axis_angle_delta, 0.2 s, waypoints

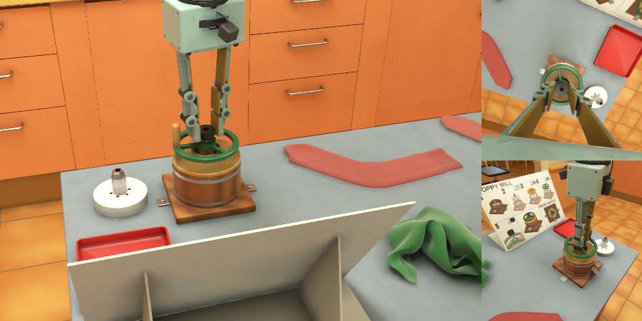R 851 419 164, 1 0 -100, -21 98 0, 34. Camera -110 643 706, 81 -25 -53, -29 -96 1

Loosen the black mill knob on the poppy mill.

position: 0.0 0.0 -0.1; rotation: 0.93 0.08 -0.36 0.4; gripper: 4.4
